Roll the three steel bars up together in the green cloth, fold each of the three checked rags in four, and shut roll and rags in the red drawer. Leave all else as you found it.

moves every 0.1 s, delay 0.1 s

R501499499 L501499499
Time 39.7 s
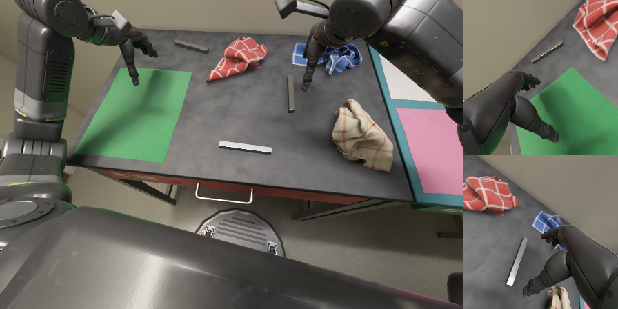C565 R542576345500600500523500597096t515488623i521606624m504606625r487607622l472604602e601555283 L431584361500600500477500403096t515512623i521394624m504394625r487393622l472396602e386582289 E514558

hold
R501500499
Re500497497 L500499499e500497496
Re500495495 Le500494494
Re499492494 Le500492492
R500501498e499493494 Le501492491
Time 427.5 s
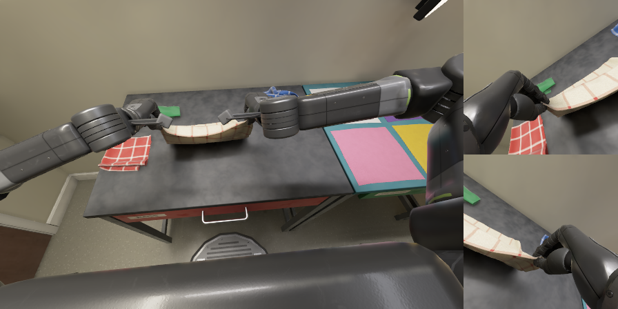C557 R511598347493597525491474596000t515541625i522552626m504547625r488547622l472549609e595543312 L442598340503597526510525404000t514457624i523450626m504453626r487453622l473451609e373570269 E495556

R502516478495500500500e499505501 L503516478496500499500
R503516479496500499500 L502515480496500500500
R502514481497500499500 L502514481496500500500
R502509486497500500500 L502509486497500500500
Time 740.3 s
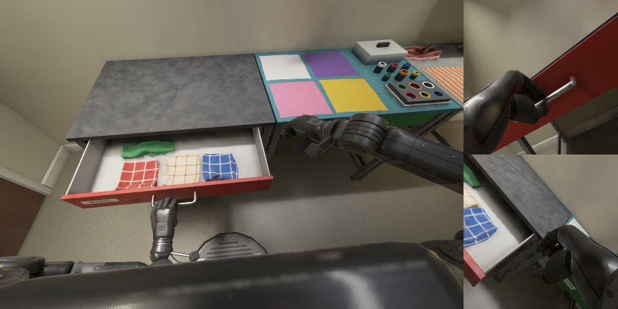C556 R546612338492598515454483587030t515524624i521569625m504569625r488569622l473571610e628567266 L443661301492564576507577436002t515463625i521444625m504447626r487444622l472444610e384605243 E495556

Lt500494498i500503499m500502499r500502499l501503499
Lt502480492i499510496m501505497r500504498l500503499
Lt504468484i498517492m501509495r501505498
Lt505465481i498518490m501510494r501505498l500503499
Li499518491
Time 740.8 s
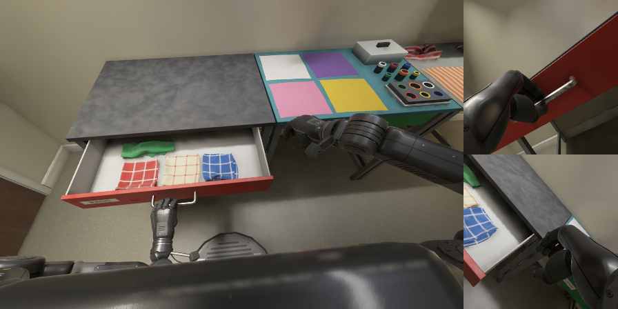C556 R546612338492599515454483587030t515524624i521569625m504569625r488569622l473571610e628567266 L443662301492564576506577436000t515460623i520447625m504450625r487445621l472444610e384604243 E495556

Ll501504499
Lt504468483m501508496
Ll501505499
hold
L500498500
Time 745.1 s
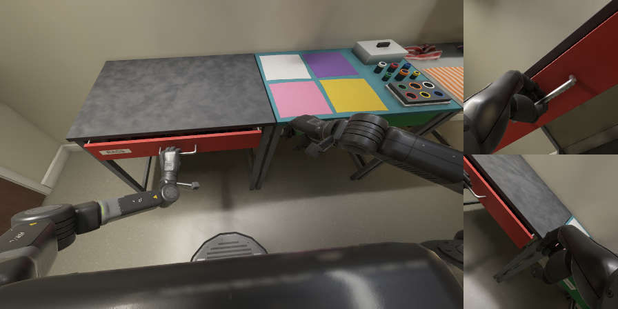C557 R547612338492599515454483587030t515524624i521569625m504569625r488569622l473571610e628567266 L436662359491564576506577436000t516459623i523449624m504452624r488447621l472444609e393602268 E495556

L500498511
L500498509
L500498508
L500498507
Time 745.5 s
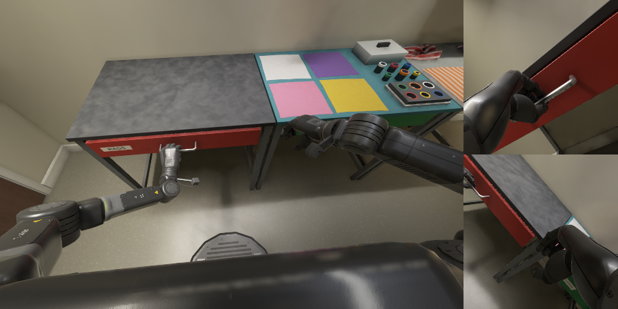C557 R547612338492599515454483587030t515524624i521569625m504569625r488569622l473571610e628567266 L436662363491564576506577436000t516459623i523449624m504452625r488447621l473444609e395602270 E495556

L501498506
L501498504
Lt504468483m501502498l501506498
hold
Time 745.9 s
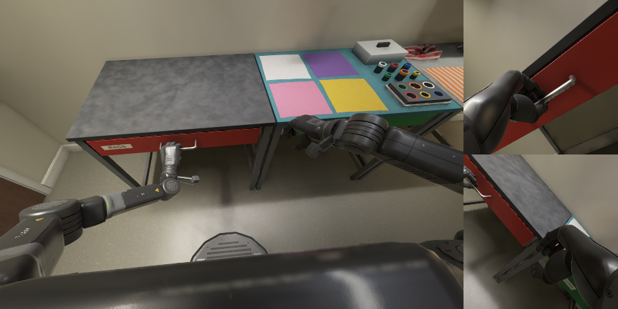C557 R547612338492599515454483587030t515524624i521569625m504569625r488569622l473571610e628567266 L436662365491564576506577436000t516459623i523449624m504452625r488447621l473444609e396602271 E495556

L501498501
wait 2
L501498502
L501498503
L501497504
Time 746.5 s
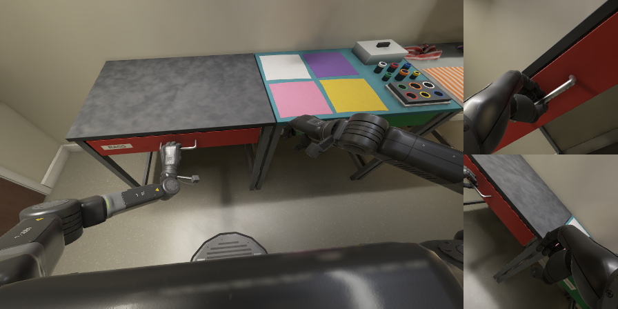C557 R547612338492599515454483587030t515524624i521569625m504569625r488569622l473571610e628567266 L436662366491564576506577436000t516459623i523449624m504452624r488447621l472444609e396602271 E495556

L501497504
L501498505
L501498505
L501497504
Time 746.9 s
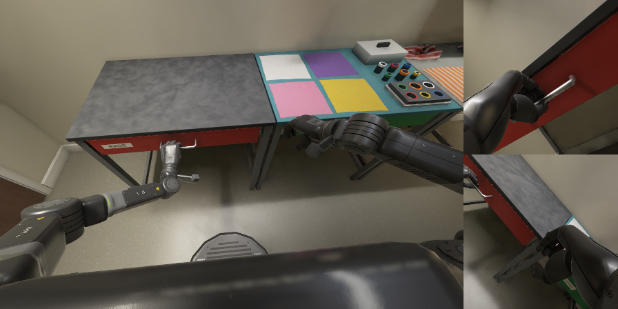C557 R547612338492599515454483587030t515524624i521569625m504569625r488569622l473571610e628567266 L435662367491564576506577436000t516459623i523449624m504452624r488447621l472444609e396602272 E495556

L501497503t505468483i497514493l502506498
hold
hold
Li494512494r500501500
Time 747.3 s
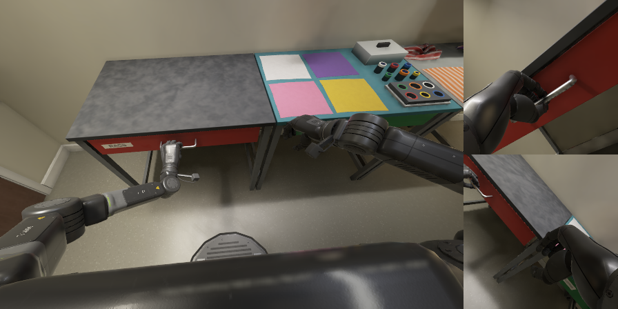C557 R547612338492599515454483587030t515524624i521569625m504569625r488569622l473571610e628567266 L435662368491564576506576436000t517459623i526451624m504453624r488448620l473444609e397602272 E495556

Lm500506497
hold
Lt503483493i502507497m500503498l502503499
Lt502500500i506502500m500499500l501500500
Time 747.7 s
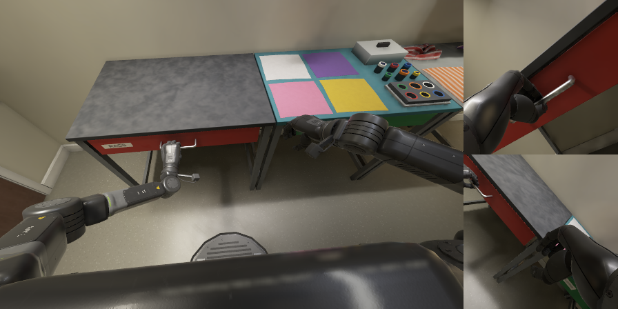C557 R546612338492599515454483587030t515524624i521569625m504569625r488569622l473571610e628567266 L436662368491564576506576436000t514459623i517450624m504454623r488448621l471444609e397602272 E495556

Lt502501500i505500500m500498500r500499500l501499500
Lt501501500i502498500m500497501r500497500l501498500
Lt501500499i501497500m501496500r500496500l500497500
Lt501500499i502496500m501496500r500496500l500497500
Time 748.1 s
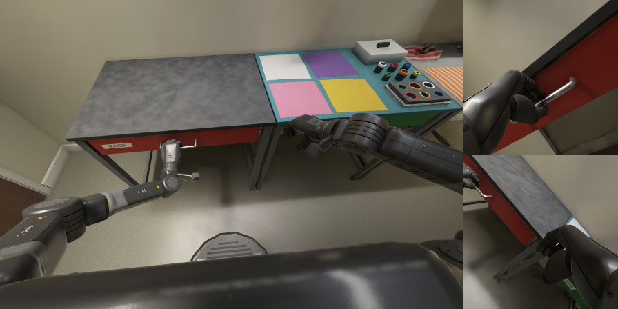C557 R546612338492599515454483587030t515524624i521569625m504569625r488569622l473571610e628567266 L436662368492564576507577436000t515463624i523449624m504452624r488447621l473443609e397602272 E495556

Lt501507500i501490501m500487501r500491501l500491500
Lt501515500i500484501m500484501r500491500l500490500
L499500499t500517500i499486501m500486501r500490500l500491500
Lt499508500i498491501m500490501r500490500l500492500
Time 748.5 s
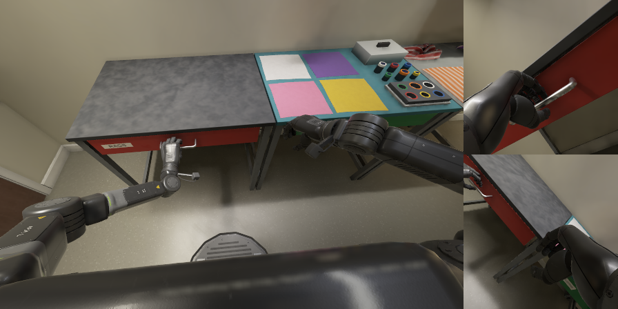C557 R546612338492599515454483587030t515524624i521569625m504569625r488569622l473571610e628567266 L436661368492564576507577436021t516473624i524436625m504437624r488438621l473433609e397602272 E495556

Lt499501501i498496501m500494501r500493501
hold
Li499499500
Lt500499500
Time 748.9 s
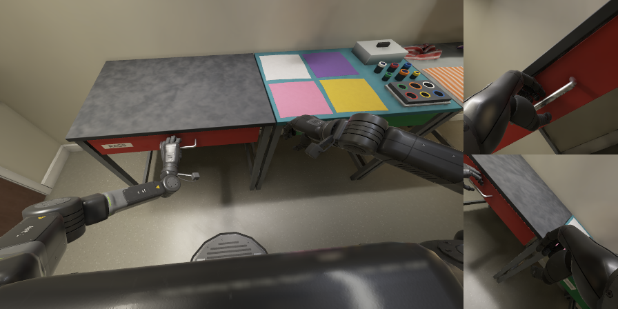C557 R546612338492599515454483587030t515524624i521569625m504569625r488569622l473571610e628567266 L436661368492564576507577436032t515477625i521430625m504430625r488429622l473427609e397602272 E495556

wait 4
Rt500497500i500503500m500503500r500503500l500503500 L500496495
Rt500492500i500508500m500509500r500509500l500509500 L501493491e492495498
Rt500486500i500514500m500514500r500512500l500512500 L501489485
Rt500483500i500517500m500517500r500514500l500514500 L502486482
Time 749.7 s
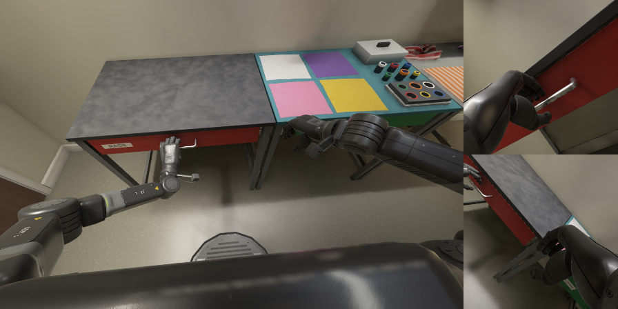C557 R546612338492599515454483587040t515520624i521574625m504574625r488575622l473577610e628567266 L436660366492564576507577436032t515477625i521430625m504430625r488429622l473427609e395601271 E495556

Rt500482500i500518500m500517500r500516500l500513498 L501484479
Rt500482500i500517500m500518500r500519500l500513496 L502484479499500500500
Rt500482499i500513500m500518500r500519500l500510496 L501483479498500500500
Rt500487498i500509499r500511500l499514494 L501483480498500499500
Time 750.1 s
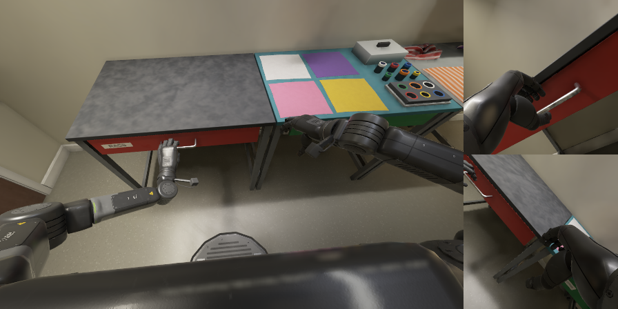C557 R546612338492599515454483587085t515497625i521597626m504597625r488596622l473593608e628567266 L437654358492565576507576435032t515477625i521430625m504430625r488429622l473427609e390599268 E495556

Ri500507499r500507499 L501482480497500499500
L501483481497500499500t500502500i500498500m500497500r500497500l500497500e486489493
L501484481495500500500t500508500i500492500m500492500r500492500l500492500
L501484480494500500500t500513500i500487500m500487500r500487500l500488500
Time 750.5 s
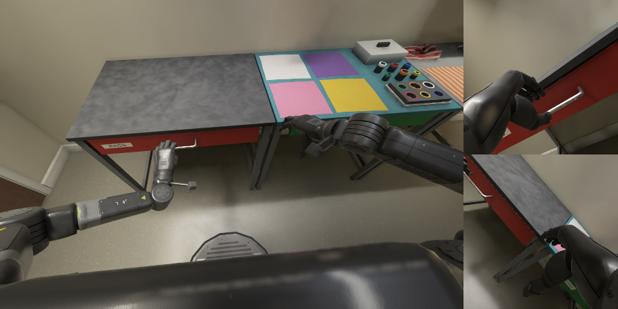C557 R546612338492599515454483587096t515488623i521606624m504606625r488606621l473602603e628567266 L437648351492568573508573432034t515478625i521428625m504428625r488428622l473425609e384596264 E495556

Rr500501500 L501484479493500499500t500517500i500483500m500484500r500486500l501487500
L501484480493500499500t500518500i500482500m500482500r500483500l500487498
L500484480492500499500t500519500i500482500m500482500r500482500l500488496
L501484480492501499500t500518498i500487500m500482500r500484500l499487494
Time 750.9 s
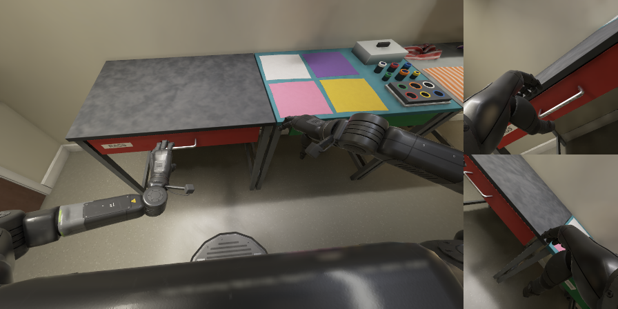C557 R547612338492599515454483587096t515488623i521606624m504606625r488607621l472603603e628567266 L438643343493574567508567426074t515498625i521408626m504408625r488409622l473409608e379591261 E495556

L500486481492501499500
L500488483493500499500i500495499r500493500
L500490486495500500500l499494497
L501493489496500500500l500496498e496493499
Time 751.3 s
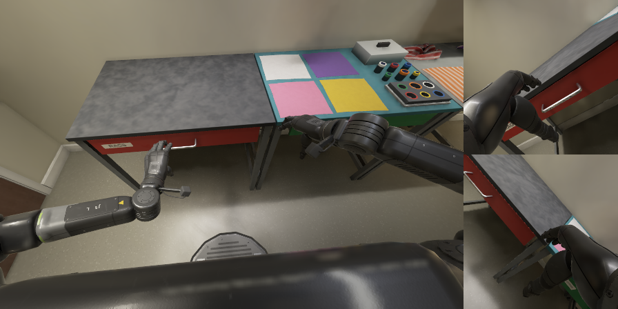C557 R547612338492599515454483587096t515488623i521606624m504606625r488607621l472603603e628567266 L438638336494581559509559420096t515512623i521397625m504394625r487394622l472399604e375587258 E495556

L500496494e498495501
hold
hold
hold
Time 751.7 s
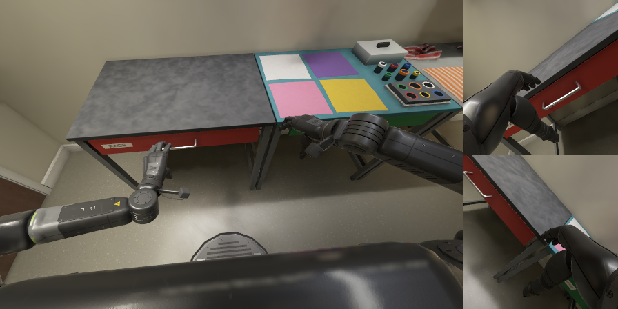C556 R546612338492599515454483587096t515488623i521606624m504606625r488607621l472603603e628567266 L438637334494582557509557418096t515512623i522394624m504394625r487393622l472396602e374585258 E495556

hold
hold
hold
hold
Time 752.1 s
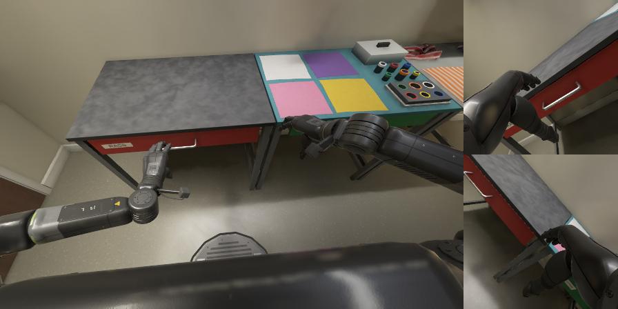C556 R546612338492599515454483587096t515488623i521606624m504606625r488607621l472603603e628567266 L438637334494582557509557418096t515512623i522394624m504394625r487393622l472396602e374585258 E495556

hold
hold
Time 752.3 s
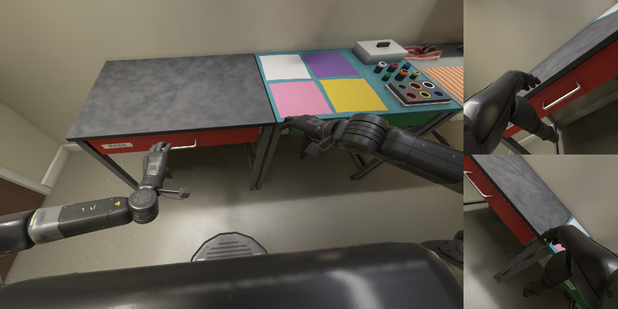C556 R546612338492599515454483587096t515488623i521606624m504606625r488607621l472603603e628567266 L438637334494582557509557418096t515512623i522394624m504394625r487393622l472396602e374585258 E495556

hold
hold
hold
hold
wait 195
done
